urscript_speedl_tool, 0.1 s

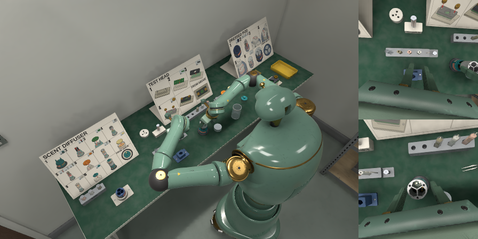R 86 1151 849, -27 93 23, 68 2 74, 62. L -80 1087 721, -16 94 31, 89 0 46, 24. Base. Camera 2090, -4 79 61, 100 6 0

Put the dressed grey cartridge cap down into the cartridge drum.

speedl(in_tool([0.015, -0.002, -0.044, 0.00, 0.00, 0.00]), a=5) # right
rq_move(112) # right
speedl(in_tool([0.000, 0.000, 0.000, 0.00, 0.00, 0.00]), a=5) # left
rq_move(200) # left
set_base([0.000, 0.000, 0.00])
